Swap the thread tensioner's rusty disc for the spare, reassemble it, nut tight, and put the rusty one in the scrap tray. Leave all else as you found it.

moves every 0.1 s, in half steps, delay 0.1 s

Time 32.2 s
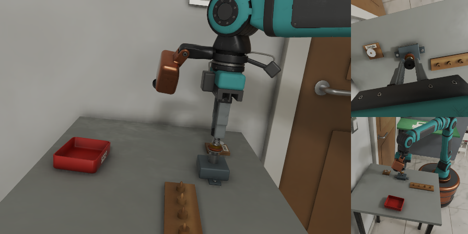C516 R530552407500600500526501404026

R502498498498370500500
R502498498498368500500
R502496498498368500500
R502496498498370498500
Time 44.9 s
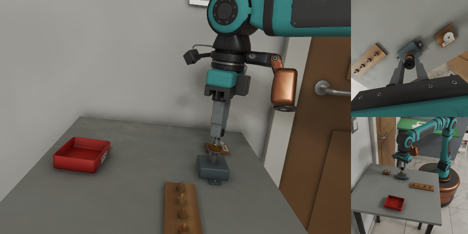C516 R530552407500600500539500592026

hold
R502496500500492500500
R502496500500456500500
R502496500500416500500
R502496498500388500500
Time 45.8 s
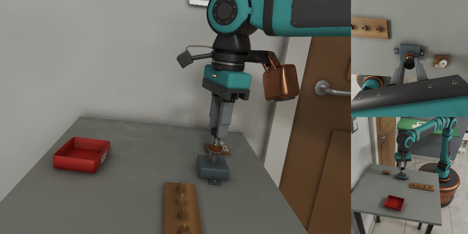C516 R530552407500600500459500591026

R502496498498378500500
R502496498498378500500
R502496498498378500500
R502496498500380500500
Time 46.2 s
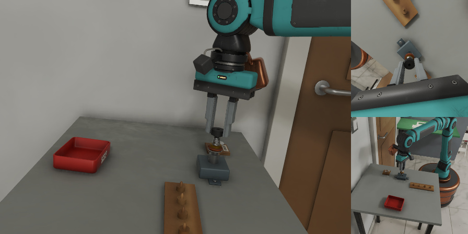C516 R530552407500600500407500536026

R502496498500380500500
R502496498500378500500
R504496498500378500500
R504496498500378500500
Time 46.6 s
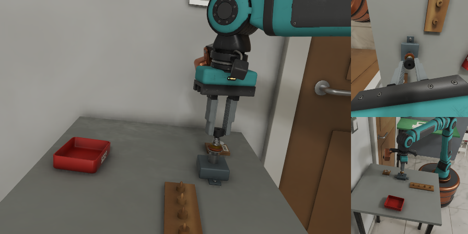C516 R530552407500600500413500451026

R504496498498378500500
R504496498498378500500
R504496498498380500500
R504496498500380500500
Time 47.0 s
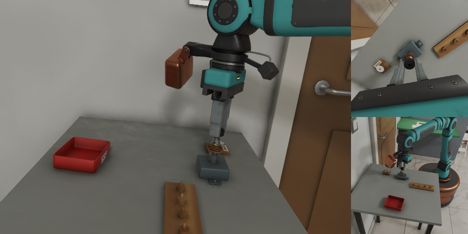C516 R530552407500600500463500407026

R504494498500378500500
R504492498498378500500
R504490498498378500500
R504490498500380500500
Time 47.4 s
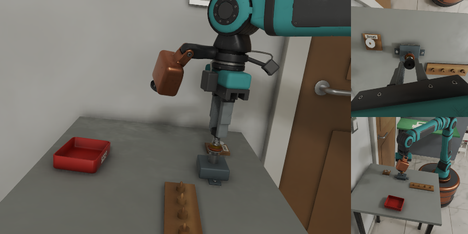C516 R530552407500600500547500412026

R504490498500386500500
R504490498500422498500
R502492500500462498500
R502498500
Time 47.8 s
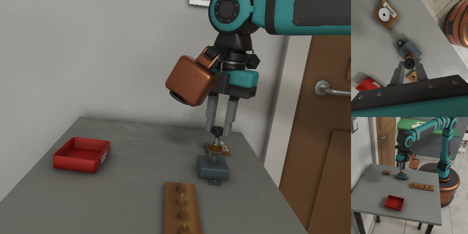C516 R530551407500600500590500456026

hold
hold
R502480498500514500500
R500466500500528500500
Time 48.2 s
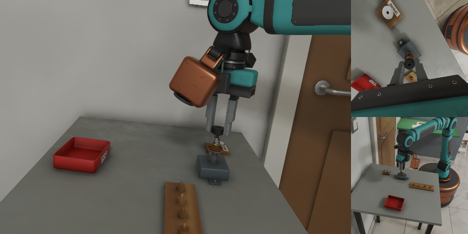C516 R530551407500600500591500458026

R490460502500538502500
R476472505500540502500
R456498510500540500500
R441524514500538500500
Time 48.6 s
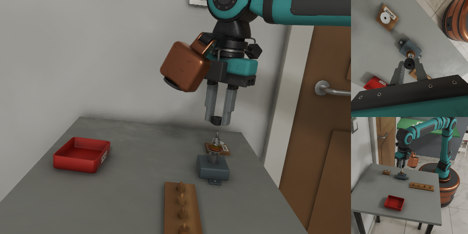C516 R528545408500600500580500440026

R435550516500538500500
R435566516500538500500
R443574514502540500500
R452574510502540502500
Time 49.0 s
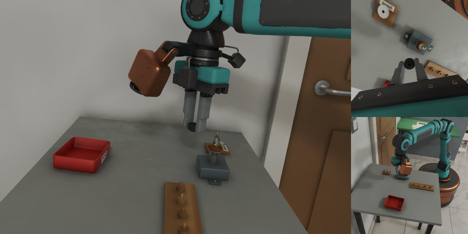C516 R516553411500600499563499422026

R468566507502538502500
R482556503500538502500
R492542502500538500500
R498528500500540500500
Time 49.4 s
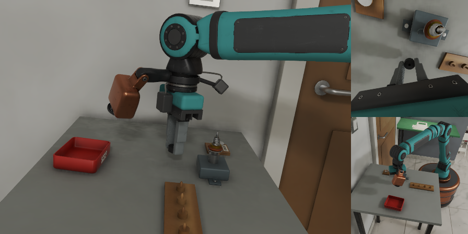C516 R509567413500600500538500408026

R500520500500538500500
R502514500500536502510
R502508498502524500500
R504502498502512500500
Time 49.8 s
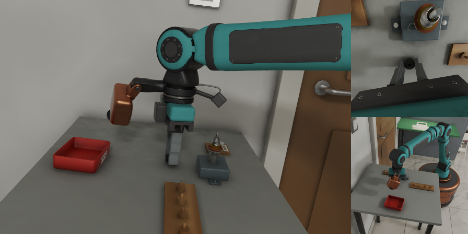C516 R508571413500600500518500402026

R502498498
hold
hold
hold
R502482498500502502503
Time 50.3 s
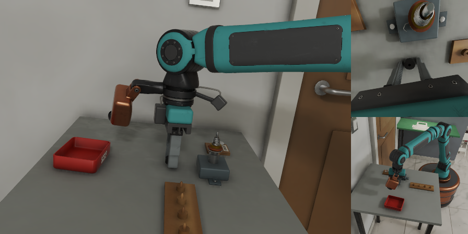C516 R508572413500600500512500401036

R504468498500506504500
R508456496500516510500
R516454495499526516500
R526452491499532520500
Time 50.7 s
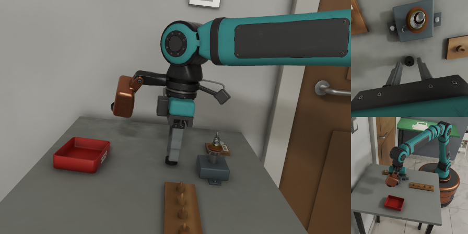C516 R509567412497600500506500400039

R539448487501534522500
R545446486501534522500
R551446484503534522500
R551450486505534520500
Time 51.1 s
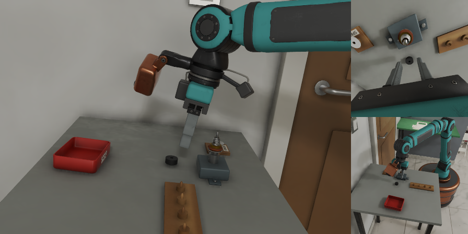C516 R516558410483599502484500401039

R550454488505534520500
R544462490507532520500
R540468492507532520500
R534476491509534518500
